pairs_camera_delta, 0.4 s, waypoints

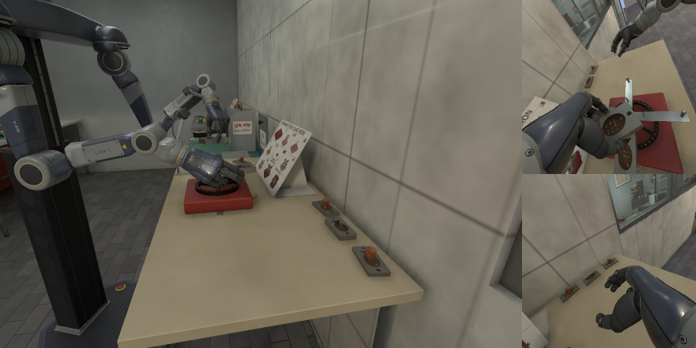R -83 0 749, 58 36 74, 70 24 -67, 51, tips 15 14 124, 24 79 125, 6 80 125, -10 41 66, -21 39 60. L -188 -144 1050, -10 97 24, -65 -25 72, 34, tips 16 -13 125, 15 -78 125, 7 -45 63, -10 -43 56, -22 -42 51. Base. Camera 443, 0 -95 -33

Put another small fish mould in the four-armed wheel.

R: position x=+0 y=+0 z=+0 grip=-1 thumb thumb_x=+0 thumb_y=+0 thumb_z=+0 index index_x=+0 index_y=+0 index_z=+0 middle middle_x=+0 middle_y=+0 middle_z=+0 ring ring_x=+0 ring_y=+0 ring_z=+0 little little_x=+0 little_y=+0 little_z=+0 | L: position x=-21 y=+30 z=-60 rotation rx=+0.1 ry=+15.8 rz=+5.5 grip=-15 thumb thumb_x=+0 thumb_y=-19 thumb_z=-3 index index_x=+2 index_y=+18 index_z=-3 middle middle_x=+0 middle_y=+0 middle_z=+0 ring ring_x=+0 ring_y=+0 ring_z=+0 little little_x=+0 little_y=+0 little_z=+0 | base forward=+0 left=+0 turn_left=+0.0
